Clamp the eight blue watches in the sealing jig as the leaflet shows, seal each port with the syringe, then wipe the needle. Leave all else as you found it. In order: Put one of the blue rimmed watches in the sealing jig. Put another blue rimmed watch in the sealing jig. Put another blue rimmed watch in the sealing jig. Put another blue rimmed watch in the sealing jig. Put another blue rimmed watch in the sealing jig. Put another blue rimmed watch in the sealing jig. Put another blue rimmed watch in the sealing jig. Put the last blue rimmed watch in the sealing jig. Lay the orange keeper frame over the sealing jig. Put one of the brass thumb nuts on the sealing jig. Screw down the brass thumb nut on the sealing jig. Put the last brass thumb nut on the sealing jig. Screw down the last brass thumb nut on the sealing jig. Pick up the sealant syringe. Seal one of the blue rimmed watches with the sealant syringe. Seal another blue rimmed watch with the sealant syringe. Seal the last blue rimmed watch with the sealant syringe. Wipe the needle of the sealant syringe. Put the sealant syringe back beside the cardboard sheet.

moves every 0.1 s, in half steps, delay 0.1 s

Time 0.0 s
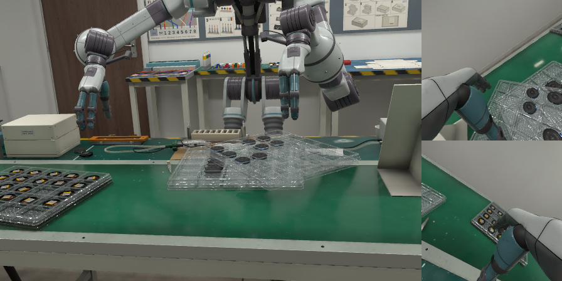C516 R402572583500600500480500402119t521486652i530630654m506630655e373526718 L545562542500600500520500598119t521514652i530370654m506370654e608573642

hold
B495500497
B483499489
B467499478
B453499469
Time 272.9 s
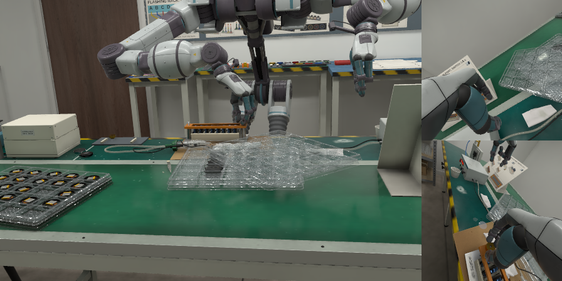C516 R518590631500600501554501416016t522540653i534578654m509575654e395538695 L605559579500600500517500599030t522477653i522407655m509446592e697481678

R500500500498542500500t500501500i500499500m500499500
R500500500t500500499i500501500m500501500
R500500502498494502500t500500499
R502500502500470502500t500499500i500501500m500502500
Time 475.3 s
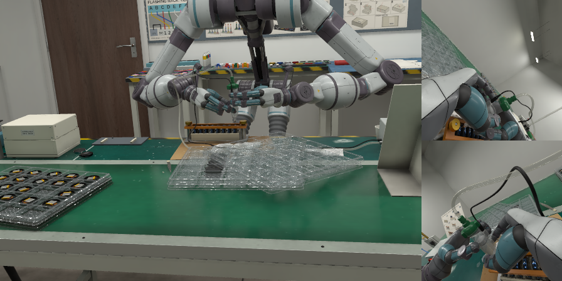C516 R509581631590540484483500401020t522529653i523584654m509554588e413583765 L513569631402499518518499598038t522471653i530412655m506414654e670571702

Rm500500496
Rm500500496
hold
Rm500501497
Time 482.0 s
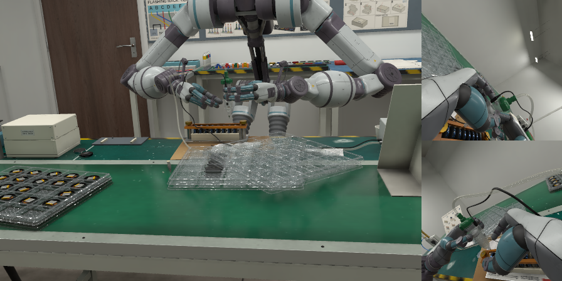C516 R495576643590541483482499402032t522522653i521594654m509554593e397566779 L508564632402500518518499598038t521471653i530412655m506414654e667573698

R473500559
R469500556
R470502553
R476500540
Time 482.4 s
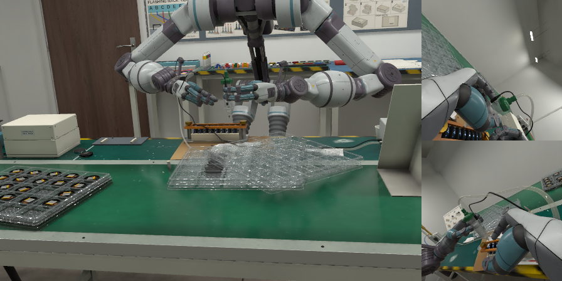C516 R490576655590541483482499402032t522522653i521594654m509554593e389552790 L508564632402500518518499598038t521471653i530412655m506414654e667573698

R485500526
R494500511
hold
R500500500
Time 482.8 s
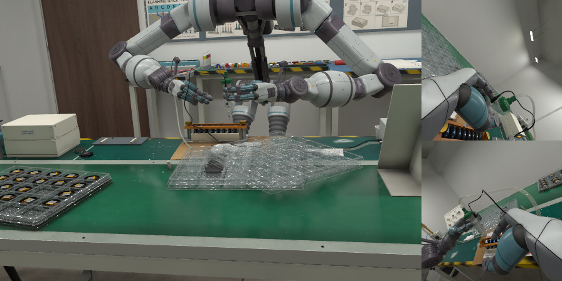C516 R486576661590541483482499402032t522522653i521594654m509554593e384540793 L508564632402500518518499598038t521471653i530412655m506414654e667573698

hold
hold
hold
hold
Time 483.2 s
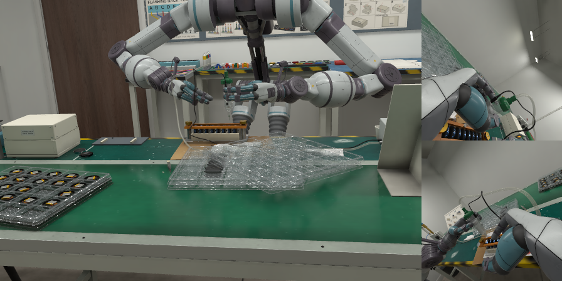C516 R486576661590541484483499402032t522522653i521594654m509554593e383540793 L508564632402500518518499598038t521471653i530412655m506414654e667573698

hold
hold
R496498509501498504500
R490494519502498508500
R478490531501496514500 L500494498
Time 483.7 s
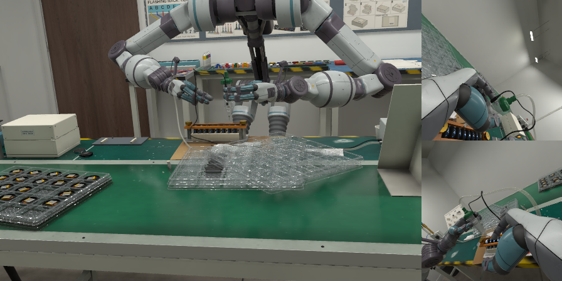C516 R486576662589542484483499401032t522522653i521594654m509554593e383538793 L508564632402500518518499598038t521471653i530412655m506414654e667573699

R468486541502494518500 L499488496
R454482544503492524500 L498478488
R447480540502490530500 L496474478
R447482529503490532500 L495476466
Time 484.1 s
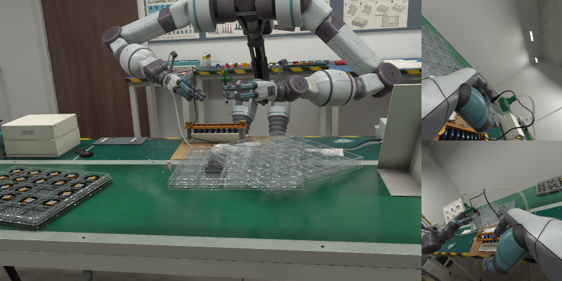C516 R478574670584553488487498401032t522522653i521594654m509554593e376518795 L507562631402499518518499598038t521471653i530412655m506414654e667573697

R449484521504490530500 L493482457
R447482519504490530500 L491490449500500498500
R437478523503488536500 L488498443499500494500
R432478524502488538500 L484506442498500490500
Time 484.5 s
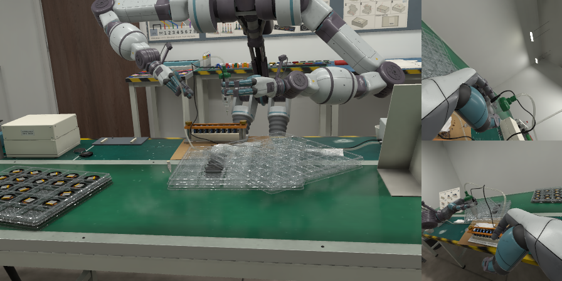C516 R466571675571571494494498400032t522522653i521594654m509554593e370483787 L506558622402500518518499598038t521471653i530412655m506414654e666571687

R437482523503488536500 L478514445497500484500
R449488519504490530500e521394483 L478518453496498482500
R466492513504494520500 L483516467497498486500
R481496508502496510500 L490512482498500490500
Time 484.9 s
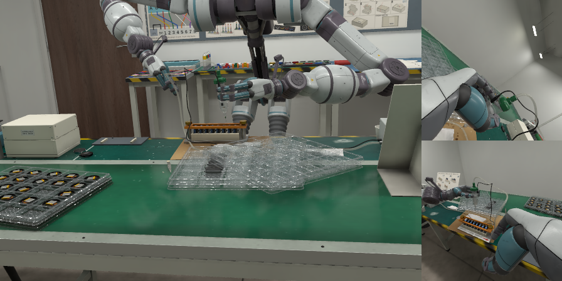C516 R453568680551586501502499400032t522522653i521594654m509554593e374455783 L502561611402509518518500598038t521471653i530412655m506414654e663566673

L494504493499500494500
hold
hold
hold
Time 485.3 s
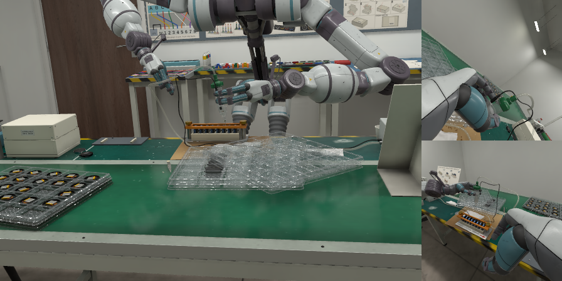C516 R450567681547588502504500400032t522522653i521594654m509554593e375450781 L500563609403514518518500598038t521471653i530412655m506414654e662564669

hold
hold
hold
hold
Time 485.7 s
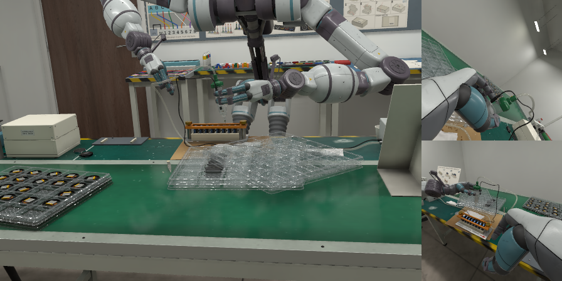C516 R450567681547588502504500400032t522522653i521594654m509554593e375450781 L500563609403514518518500598038t521471653i530412655m506414654e663564669

hold
hold
hold
hold
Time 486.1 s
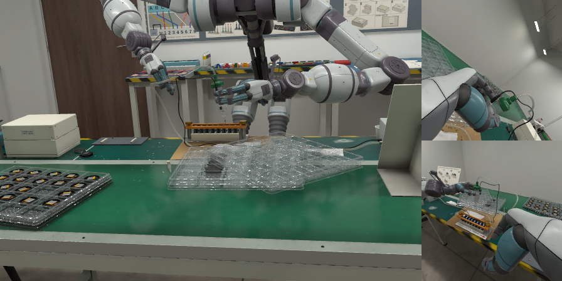C516 R450567681547588502504500400032t522522653i521594654m509554593e375450781 L500563609403514518518500598038t521471653i530412655m506414654e663564669

hold
L496506501498500492500
L488512502497500484500
L480520504494500473500
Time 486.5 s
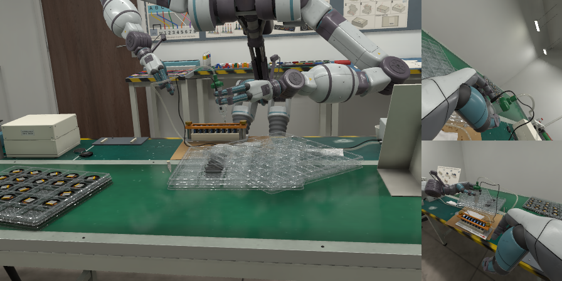C516 R450567681547588502504500400032t522522653i521594654m509554593e375450781 L500564609403516518518500598038t521471653i530412655m506414654e663564669

L473528506494500462500
L471530506493500457500e479462429
L473534506493500457500e470470433
L475536505492500461500e464486446
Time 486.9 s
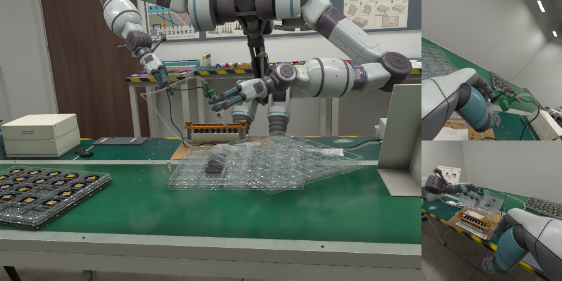C516 R450567681547588502504500400032t522522653i521594654m509554593e375450781 L495570610409539516517500598038t521471653i530412655m506414654e659558658

L475540507493500467500i499516496m500506499e461500459
L478542504495500475500e463508471
L484542503498500480500e470512482
L490538502500502488500
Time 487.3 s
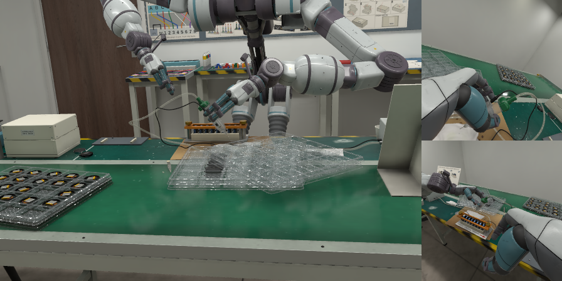C516 R450567681547588502504500400032t522522653i521594654m509554593e375450781 L491579611421560513517500599038t521471653i530412655m506414655e652558649

L496530499
L498522500500500498500
L500512502
L500504500
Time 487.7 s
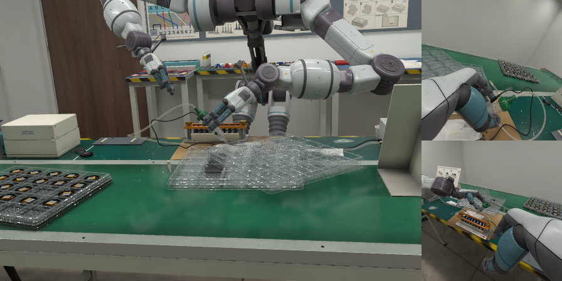C516 R450567681547588502504500400032t522522653i521594654m509554593e375449781 L489586611425564514518500598038t521471653i529412655m505414655e649560649

hold
hold
hold
L500502500
L500504500
